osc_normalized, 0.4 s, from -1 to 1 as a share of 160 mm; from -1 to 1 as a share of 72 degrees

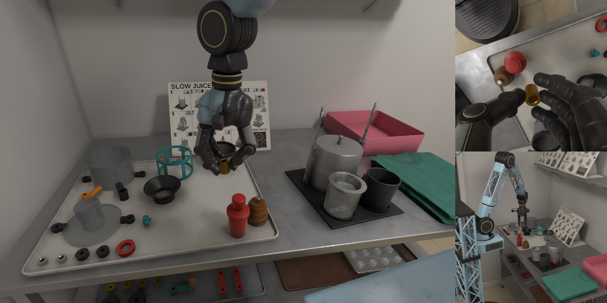R 521 210 205, 0 1 -100, 47 88 1, 18, tips 0 -20 175, 30 12 176, 0 21 179, -30 12 176. Camera 83 333 500, 83 -24 -51, -28 -96 1

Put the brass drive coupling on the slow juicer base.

[0.095, -0.518, 0.258, 0.000, 0.000, 0.000, 0.96, 0.000, -0.013, 0.006, 0.000, 0.000, 0.000, 0.000, 0.000, 0.000, 0.000, 0.007, 0.000]
